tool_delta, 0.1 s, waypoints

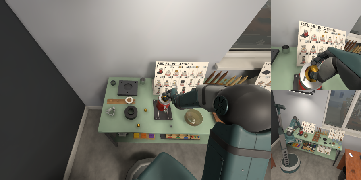R 224 697 442, -35 90 26, 58 0 82, 21, tips 12 30 124, 25 63 125, 8 69 125. Base. Head 49 54. Camera 861, 0 81 58, 100 0 0

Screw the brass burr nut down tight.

R499500499500500501513t502492500i499507500m500505500 B500500501 E497500
